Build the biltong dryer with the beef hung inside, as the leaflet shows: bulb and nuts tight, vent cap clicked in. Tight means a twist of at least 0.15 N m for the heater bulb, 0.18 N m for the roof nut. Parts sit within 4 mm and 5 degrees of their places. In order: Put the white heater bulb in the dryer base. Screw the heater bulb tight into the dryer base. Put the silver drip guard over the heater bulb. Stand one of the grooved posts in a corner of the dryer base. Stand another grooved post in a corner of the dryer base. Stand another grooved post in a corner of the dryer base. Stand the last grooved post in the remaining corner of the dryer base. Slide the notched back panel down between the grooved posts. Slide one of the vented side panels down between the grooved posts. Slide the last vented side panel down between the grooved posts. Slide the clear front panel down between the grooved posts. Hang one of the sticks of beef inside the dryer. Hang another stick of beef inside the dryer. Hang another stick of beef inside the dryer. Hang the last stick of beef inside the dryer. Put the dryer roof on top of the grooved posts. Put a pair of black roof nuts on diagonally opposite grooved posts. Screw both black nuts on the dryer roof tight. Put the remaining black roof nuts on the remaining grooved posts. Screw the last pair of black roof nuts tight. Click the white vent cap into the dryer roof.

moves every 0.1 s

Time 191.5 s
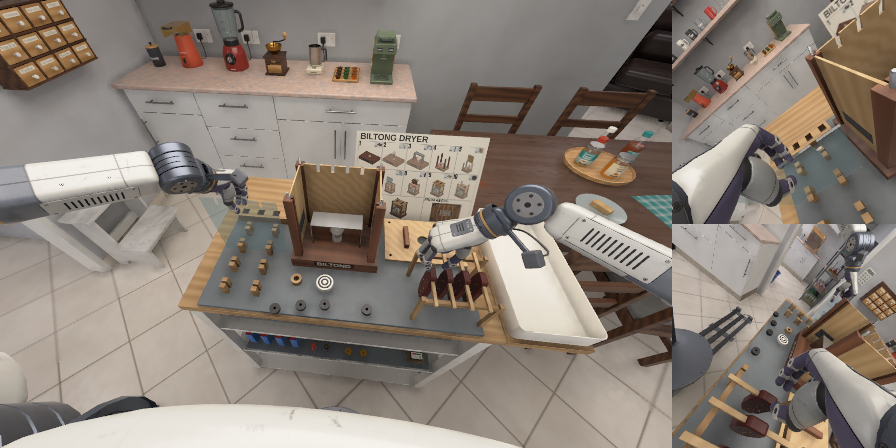C549 R558627327500600500401500511022t515528624i524565625m506565625r490540566l478539560e630574263 L435618368500600500489500401016t515469624i524438625m506437625r490460566l479461559e371549289 E506550

L500501500
hold
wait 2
Lt500494500i500505500m500506500
hold
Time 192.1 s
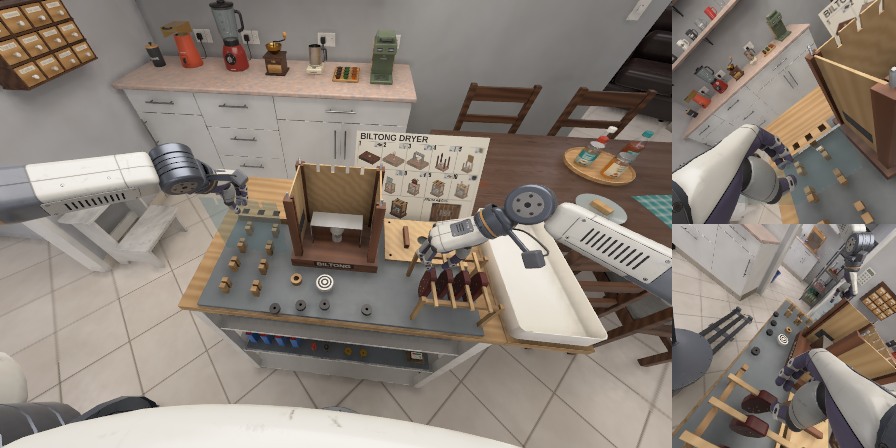C549 R558627327500600500401500511022t515528624i524565625m506565625r490540566l478539560e630574263 L435618367500600501489501401011t515466625i524440626m506440626r490460566l479461559e371549289 E506550

Lt500494500i500505500m500506500
Lt500495500i500505500m500506500
Lt500495500i500505500m500506500
Lt500498500i500506500m500502499
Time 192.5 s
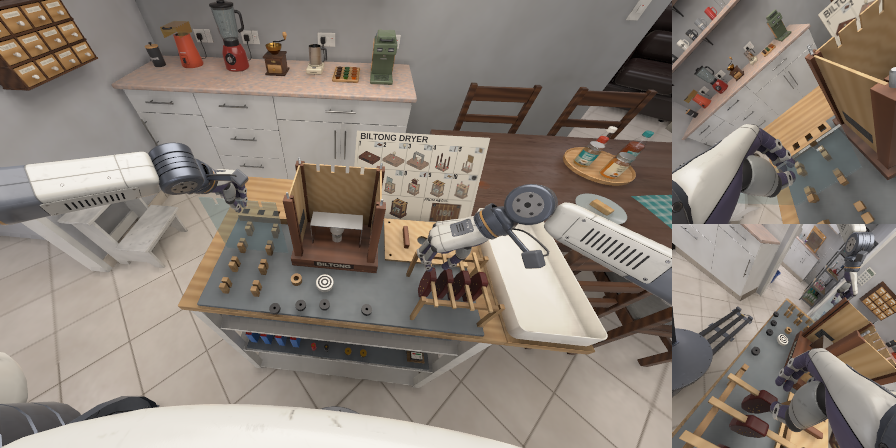C549 R558627327500600500401500511022t515528624i524565625m506565625r490540566l478539560e630574263 L435618368500600501489501401001t515462625i524445626m507446627r490460566l479461559e371549289 E506550

Lt500493498i499503499m500504498
Lt502482493i498506497m499508495r500500498l500500498
Lt503472487i497511494m499513493r500500497
Lt503472486i497513494m498514492l501500497
